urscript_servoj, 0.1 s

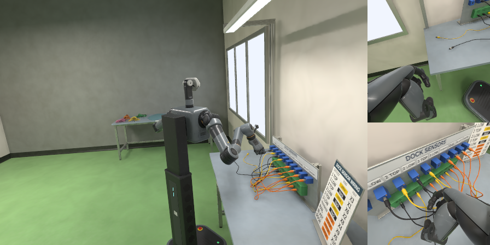R joints -21 48 -3 142 24 -97 139, 410 -348 205, 46 36 -81, -12 -88 -46, 12, tips 18 26 107, 26 66 109, 6 44 75, -13 40 67. L joints -20 58 19 120 80 -84 -2, 381 412 194, -38 -16 -91, -89 35 31, 13, tips 18 -26 108, 26 -67 108, 6 -44 75, -13 -41 67. Torso joints 810. Base. Camera -991 -1385 849, 56 80 -22, 80 -59 -9
servoj([-0.3717, 0.8366, -0.0445, 2.4845, 0.4232, -1.6947, 2.4319]) # right
rq_move(223) # right
set_thumb([0.018, 0.026, 0.107]) # right
set_index([0.026, 0.066, 0.109]) # right
set_middle([0.006, 0.044, 0.075]) # right
set_ring([-0.013, 0.040, 0.067]) # right
servoj([-0.3511, 1.0180, 0.3266, 2.0878, 1.3962, -1.4680, -0.0357]) # left
rq_move(221) # left
set_thumb([0.018, -0.026, 0.108]) # left
set_index([0.026, -0.067, 0.108]) # left
set_middle([0.006, -0.044, 0.075]) # left
set_ring([-0.013, -0.041, 0.067]) # left
set_torso([0.810])
set_base([0.000, 0.000, 0.0000])

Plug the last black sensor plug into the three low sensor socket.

servoj([-0.2385, 0.8665, -0.2296, 2.4693, 0.3747, -1.7011, 2.4302]) # right
set_thumb([0.017, 0.026, 0.107]) # right
servoj([-0.3517, 1.0173, 0.3264, 2.0861, 1.3965, -1.4672, -0.0376]) # left
rq_move(220) # left
set_thumb([0.017, -0.026, 0.107]) # left
set_index([0.026, -0.067, 0.109]) # left
set_middle([0.006, -0.043, 0.074]) # left
set_ring([-0.013, -0.040, 0.066]) # left
set_torso([0.811])
